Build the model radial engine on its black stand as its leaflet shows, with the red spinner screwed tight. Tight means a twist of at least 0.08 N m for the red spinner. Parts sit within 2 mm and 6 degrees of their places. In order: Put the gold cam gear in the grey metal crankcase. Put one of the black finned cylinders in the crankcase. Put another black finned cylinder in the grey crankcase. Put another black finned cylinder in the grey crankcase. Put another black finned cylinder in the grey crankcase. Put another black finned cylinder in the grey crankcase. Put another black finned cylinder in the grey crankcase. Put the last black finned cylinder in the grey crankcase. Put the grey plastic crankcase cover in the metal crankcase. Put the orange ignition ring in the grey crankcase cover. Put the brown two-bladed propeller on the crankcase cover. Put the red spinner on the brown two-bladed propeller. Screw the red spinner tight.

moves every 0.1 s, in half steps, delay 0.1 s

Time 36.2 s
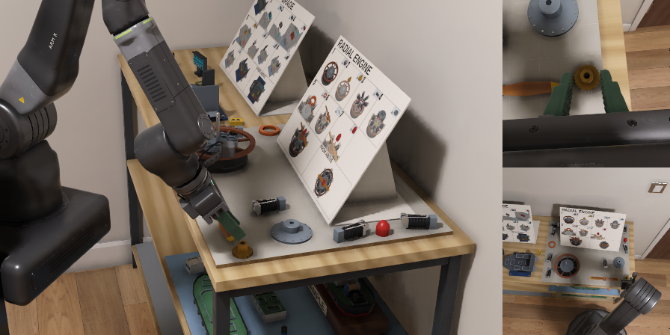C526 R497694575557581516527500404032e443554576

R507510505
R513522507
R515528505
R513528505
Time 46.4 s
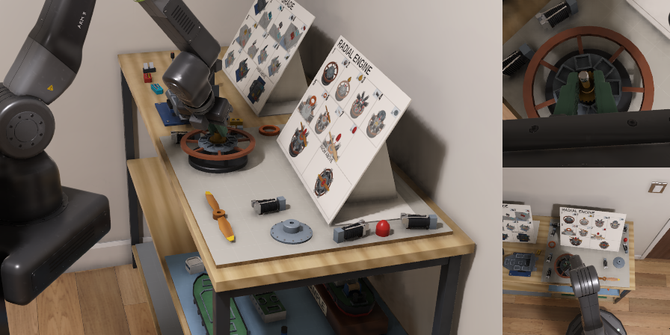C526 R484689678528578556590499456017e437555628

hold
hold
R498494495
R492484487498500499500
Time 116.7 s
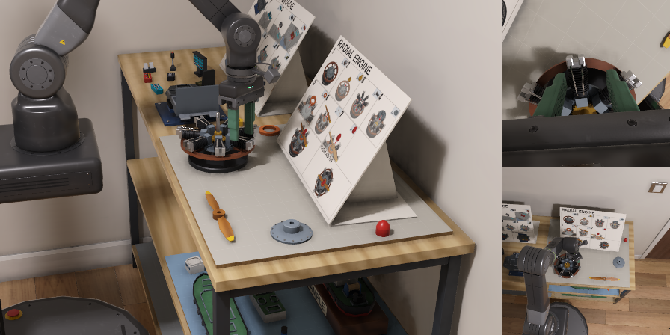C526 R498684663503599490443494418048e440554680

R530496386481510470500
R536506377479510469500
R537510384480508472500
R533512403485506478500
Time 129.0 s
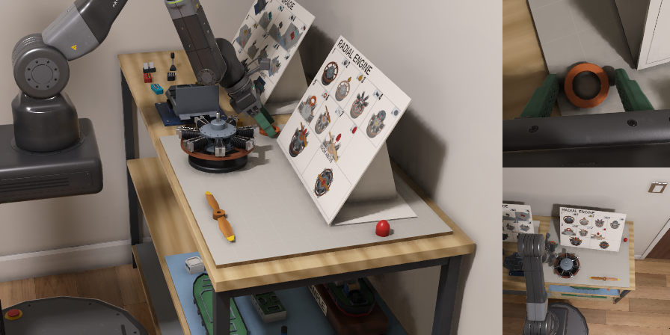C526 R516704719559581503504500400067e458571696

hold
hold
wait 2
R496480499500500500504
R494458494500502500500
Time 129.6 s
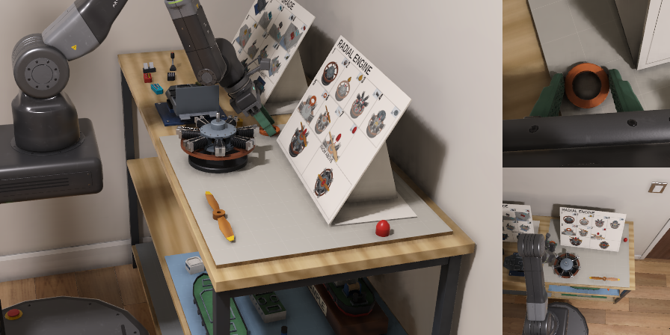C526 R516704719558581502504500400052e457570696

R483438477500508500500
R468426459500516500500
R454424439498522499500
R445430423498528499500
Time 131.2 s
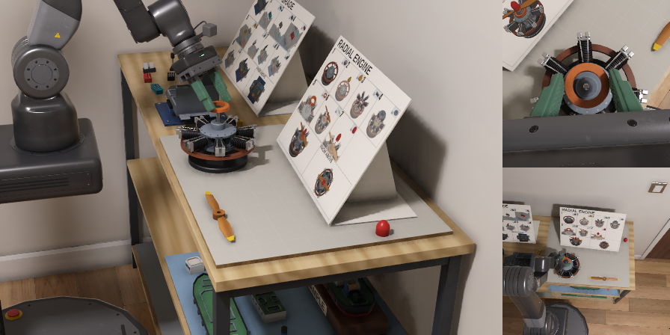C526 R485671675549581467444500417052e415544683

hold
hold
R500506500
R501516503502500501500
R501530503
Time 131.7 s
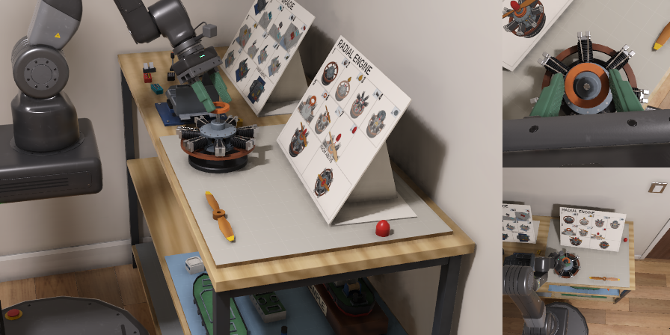C526 R485673676549581468444500417052e418545683

R500538500
R498534499
R498526499
R497522501
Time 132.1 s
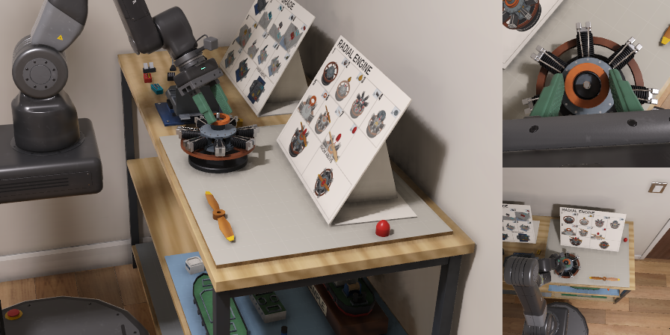C526 R485680676549581468444500417052e425547683

R497518501
R498510499
hold
hold
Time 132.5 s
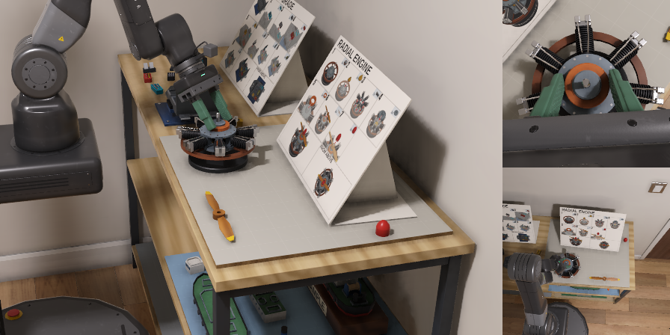C526 R485683676549581468444501417052e430549683

hold
R500498500500500500515
hold
R498500499
hold
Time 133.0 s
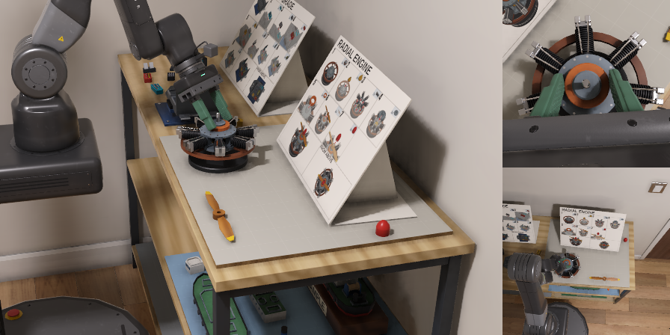C526 R485683676548581468444500417052e430549683

hold
hold
R498490499
R499472497
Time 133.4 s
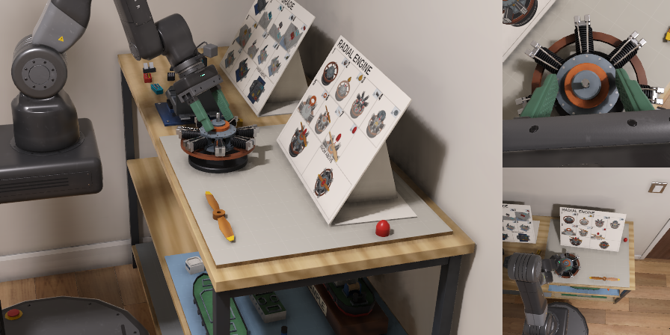C526 R485683676548581468444500417067e430549683

R499462485500502500472
R501462467500506500500
R502476441500510500500
R503498416500512500500
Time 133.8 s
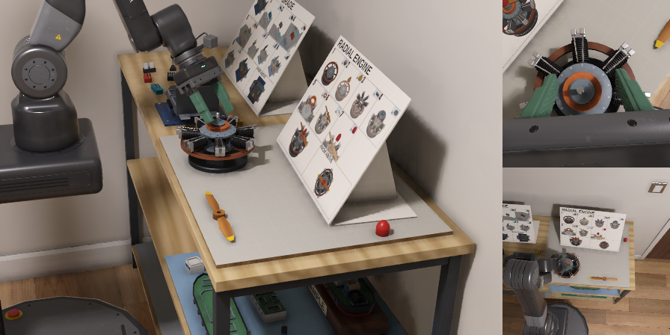C526 R485676672548582467443500418067e422546681

R503516397498516499500
R503526391498518499500
R501532390498518499500
R499536389500520500500
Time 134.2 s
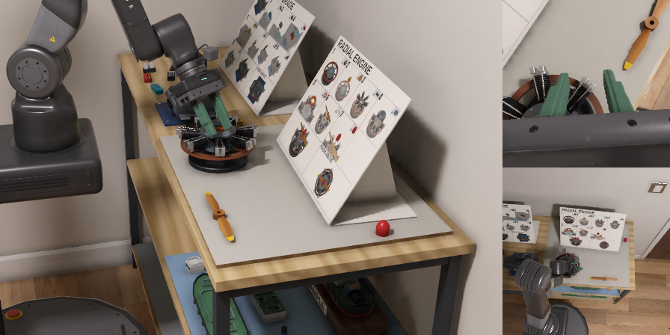C526 R486679648543581461433500426039e428548666

R496540392500520500500
R494542394498520499500
R493542402498520499500
R494538417498518499500
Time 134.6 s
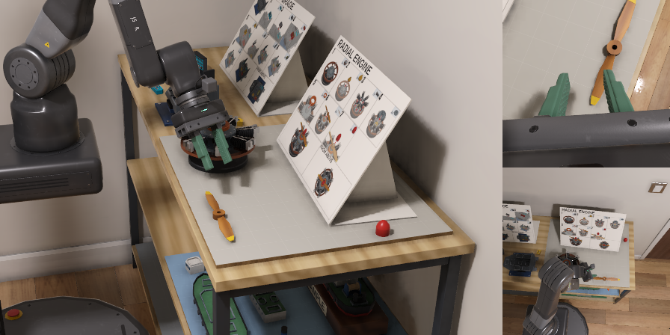C526 R485689624537581455422500437039e437555648

R496532441498514499500
R496526464500508500500
R497516484
hold
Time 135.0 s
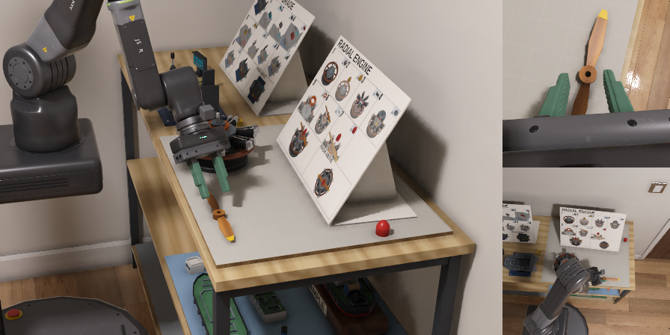C526 R485696612533581452417500444039e441561640

hold
hold
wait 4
R499498504
hold
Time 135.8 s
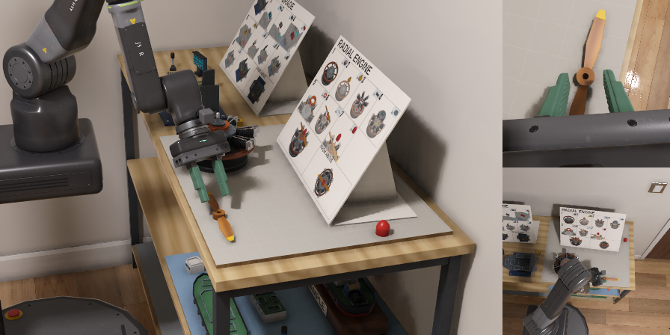C526 R485696612533581452417500444039e441561640

hold
hold
R504510495
R508520490498502499500
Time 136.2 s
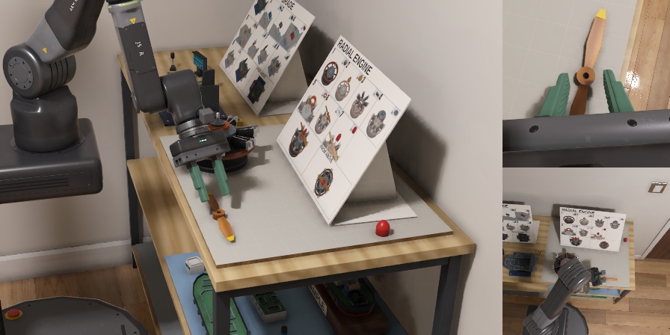C526 R485696612533581452417500444039e441561640

R508526488
R508528490
R505526493
R501518498
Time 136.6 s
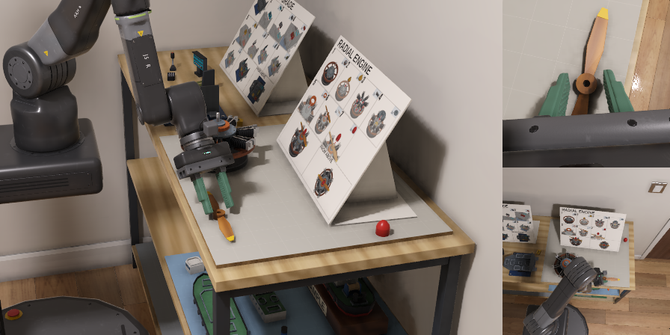C526 R487702609532581451417500445039e446566636

R497508501
hold
hold
R499500502500500500478
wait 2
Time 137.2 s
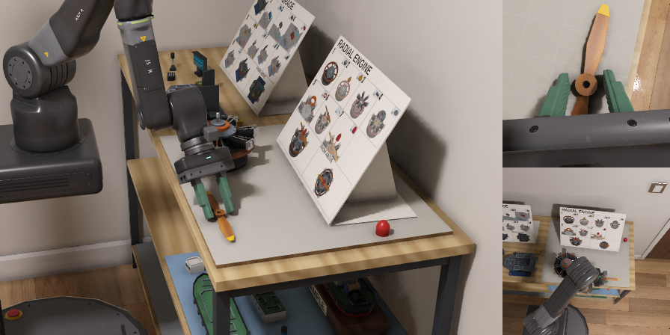C526 R487704609532581451417500445039e448568635

hold
hold
hold
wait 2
R497482509502500501500
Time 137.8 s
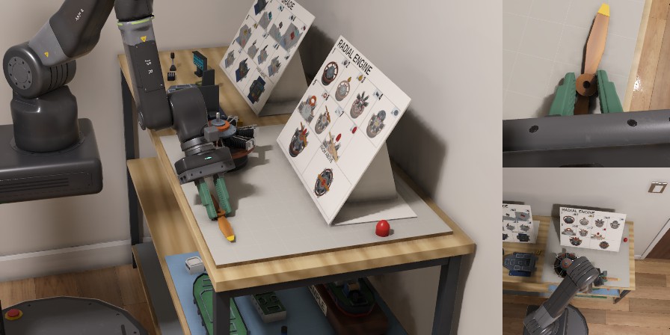C526 R487704609532581451417500445025e448568635

R497466520506500502500
R496460535511500506500
R494462547513498511500
R494464553515498512500
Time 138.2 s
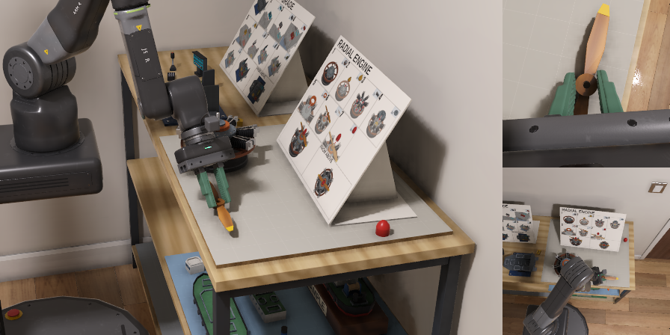C526 R487699613530584455417500445025e444562641

R494468551516500510500
R496472547512500508500
R496476545510500508500
R495478545510500508500
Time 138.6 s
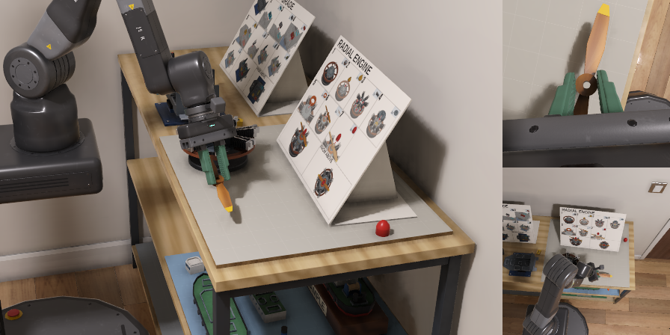C526 R486692624524590465417500444025e439555655

R494476547510500508500
R493466568508500507500
R492454595508500507500
R491448609503500503500
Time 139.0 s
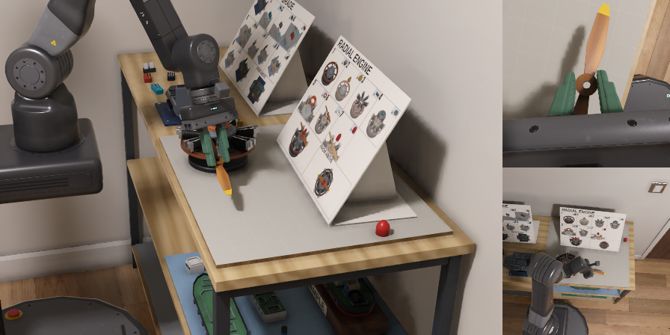C526 R486686636520594471418500443025e433551668

R492448610494500498500
R494450604483500489500
R498454599474500482500
R499466585473500480500
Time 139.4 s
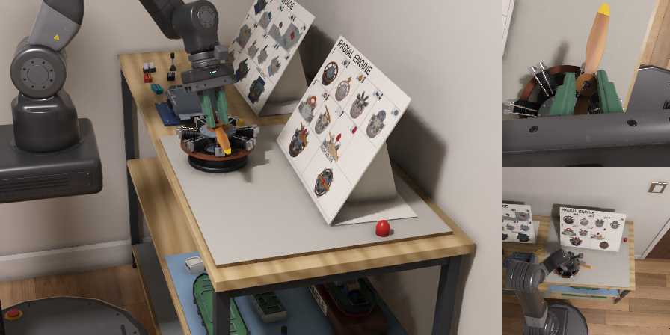C526 R484674660522592467418499443025e420545680

R502480566476498483500
R502500541485498488500
R500514519494500494500
R499514504
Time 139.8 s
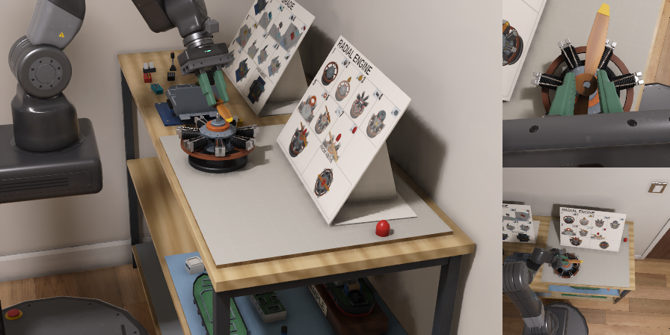C526 R484670675534581452418499442025e419546690

R500506500
hold
hold
hold
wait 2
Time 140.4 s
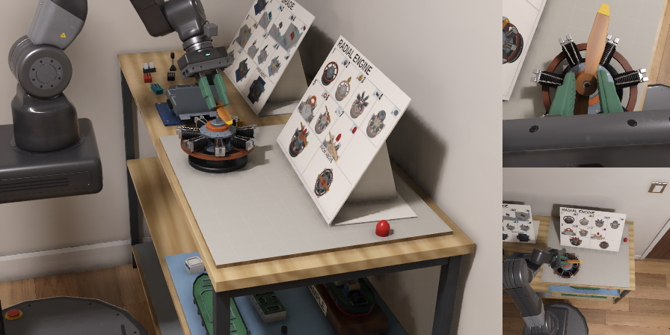C526 R484672675534581452418500442025e420547690

R499500497
hold
R499498497
hold
hold
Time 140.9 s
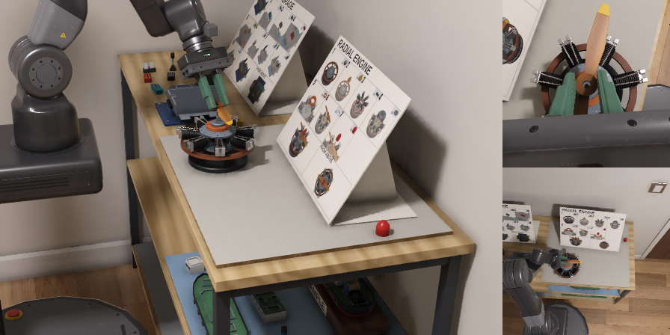C526 R484672675534581452418500442025e420547690

R500506500498500499500
R499514502
R499520502
R500522500
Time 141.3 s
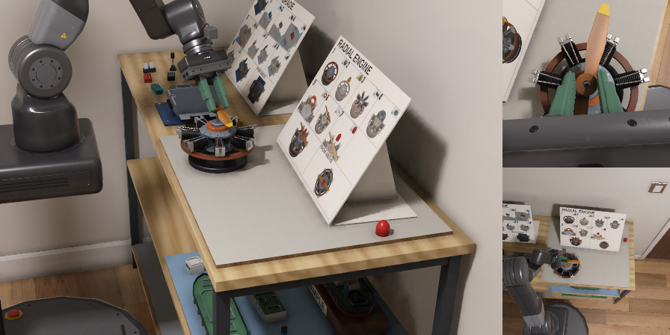C526 R484674675534580451418499442025e422547691

R498524499
R498522499
R498512499
R498504499
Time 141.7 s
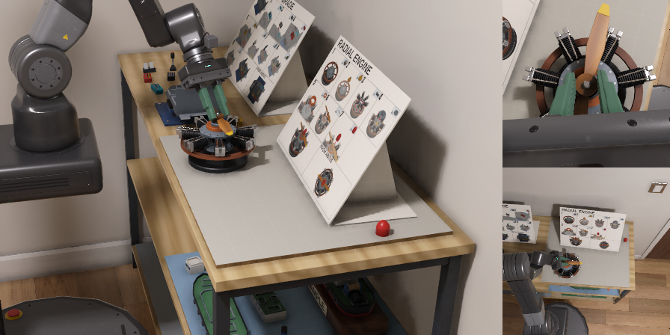C526 R485679675534580451418499442025e427550693

hold
hold
R498498499500500500515
hold
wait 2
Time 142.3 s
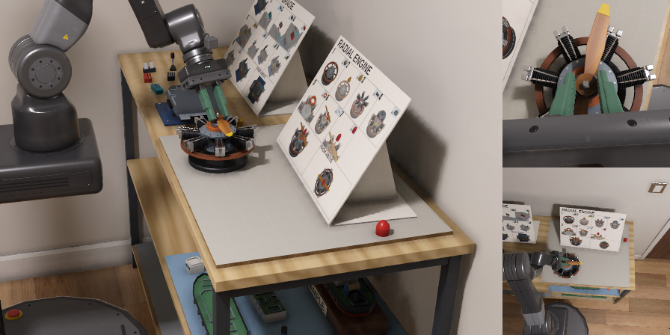C526 R484679675534580451418499442032e428550693

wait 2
R500498500
R501484498501504498500
R502472494501510498496
R505472485500522500500
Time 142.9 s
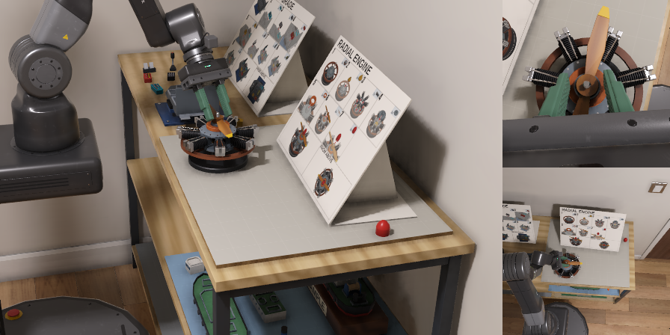C526 R485678675534580451418500443040e427549693

R511476476498536499500
R513484471498548499500
R514492467498558499500
R515496465497562501500
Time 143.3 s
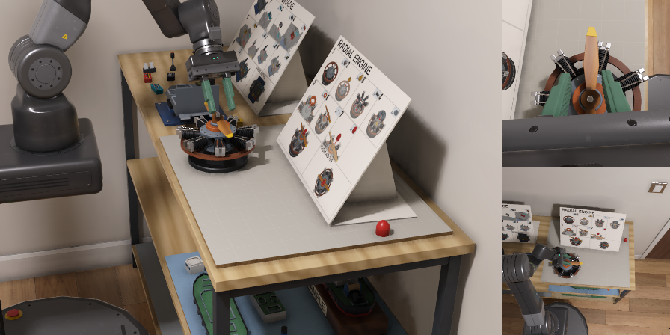C526 R487673671521580443406500466036e427549692

R514496467497562501500
R516494467498562499500
R516494467498562499500
R515496469497562501500
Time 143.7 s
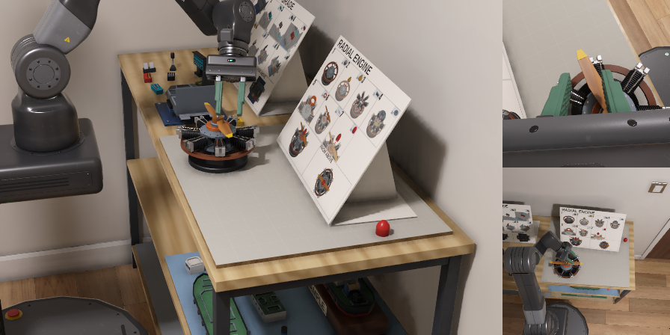C526 R490672663492579440401500513036e438555692

R515496471497562501500
R515494471498562499500
R515494471498562499500
R516496474497562501500
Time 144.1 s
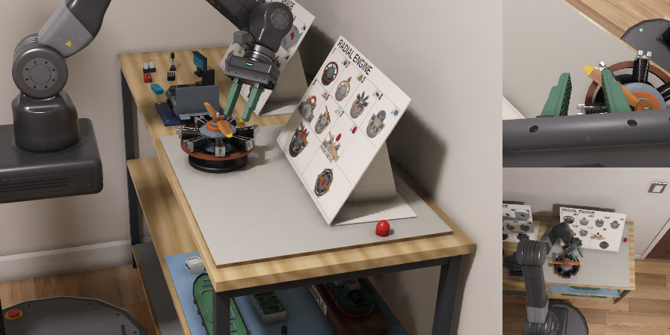C526 R495671656461579452422500563036e452563685

R518496474499562502500
R519494477499562502500
R519494477499562502500
R521496478499562502500
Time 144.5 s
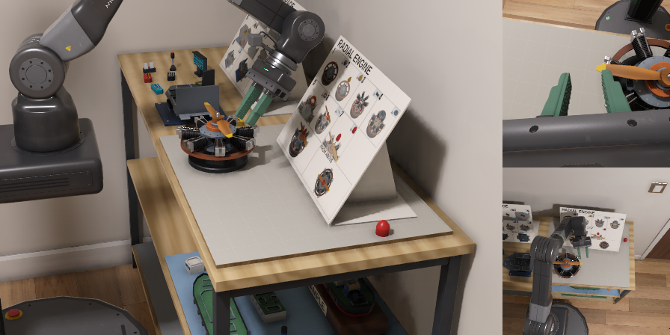C526 R499670651442578475460500592036e461570676

R521496476500562500500
R521496478500562500500
R523494478499562502500
R525494479499562502500
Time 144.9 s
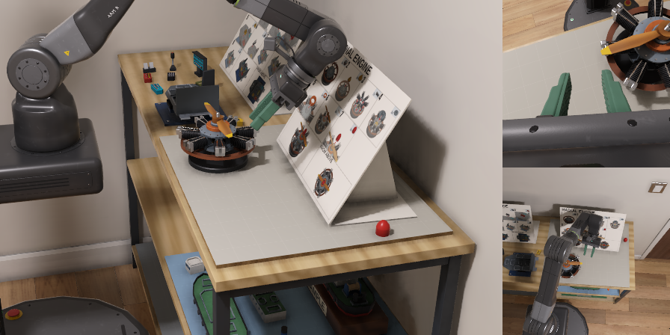C526 R504669646437577501502500600036e465575667

R526496480502562501500
R527494478502562501500
R529494479500562500500
R529494479500562500500
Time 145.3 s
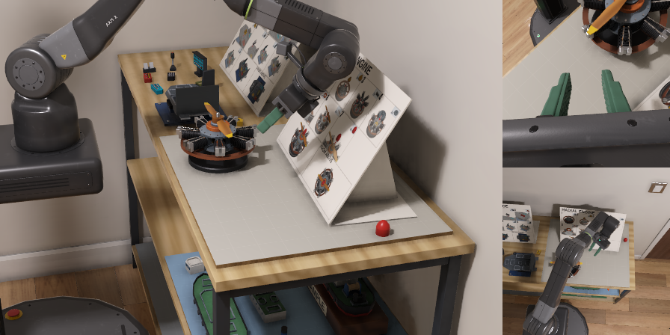C526 R511668640445576534553500585036e468580653

R530494477502562501500
R534496472502562501500
R539496469502562501500
R544496467503562499500
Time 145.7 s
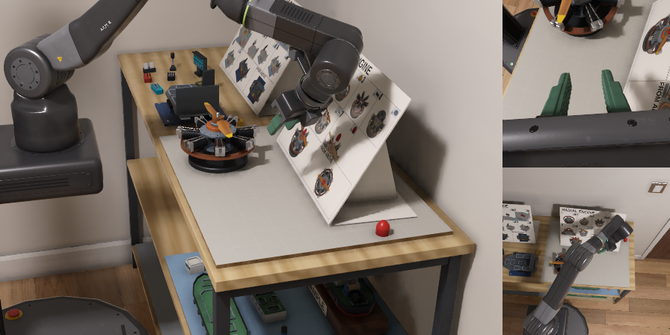C526 R519668634466575556586500551036e466582642

R546496461504562499500
R553496453504562499500
R559498447504562499500
R563498442506562500500
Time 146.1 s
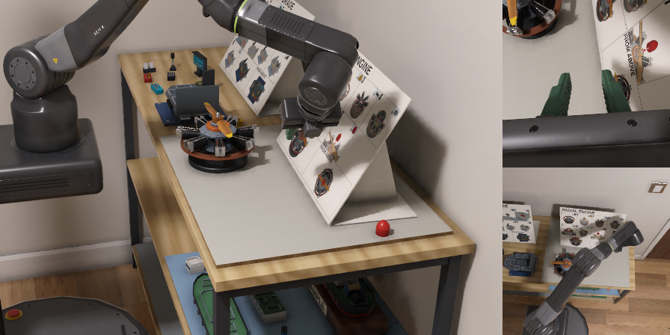C526 R531667625496573568600500506036e463584633

R567500439507562498500
R573500433506562496500
R578502426506562494500
R576510423506560494500
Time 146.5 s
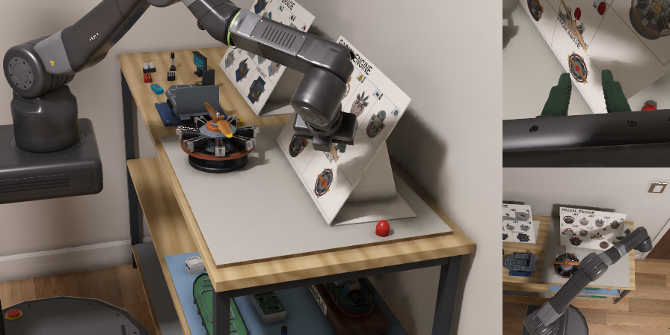C526 R544667612525570567594500465036e463587627

R571520426506556494500
R559544443504546495500
R543568458502534494500
R526582475499522496500
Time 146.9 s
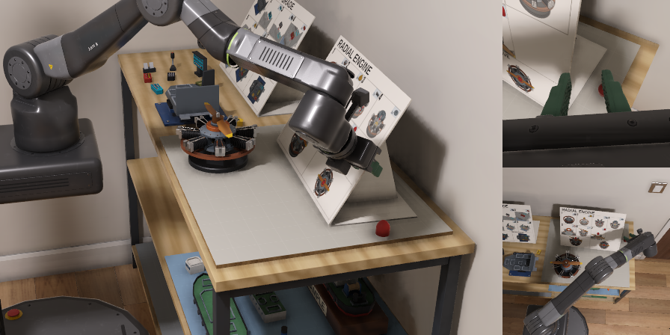C526 R560673596552566555572501430036e464595621

R511586487499512497500
R503568497
R499544502
R497518503
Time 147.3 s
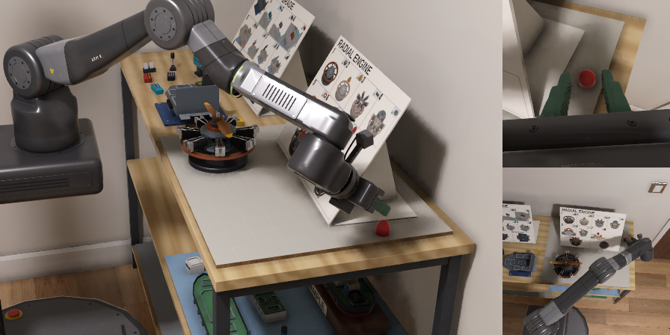C526 R564690592559564549564500423036e468604617

hold
R497498501
hold
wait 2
R497496503
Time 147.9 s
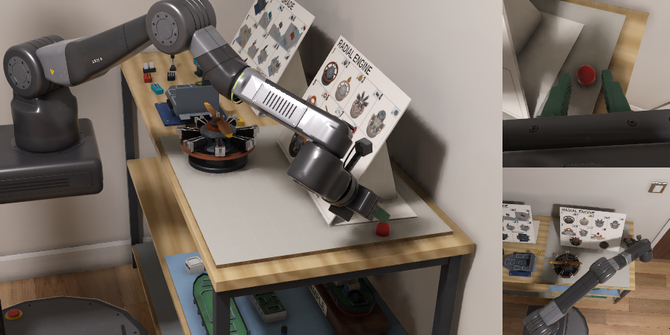C526 R564693592559564549564500423036e468606617

hold
R497496503
hold
hold
hold
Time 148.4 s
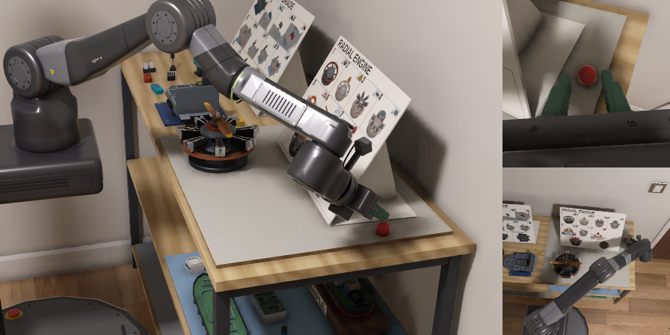C526 R564693593559564549564500423036e468605617

R507510509
R517524517
R522534521
R519536519502500501500
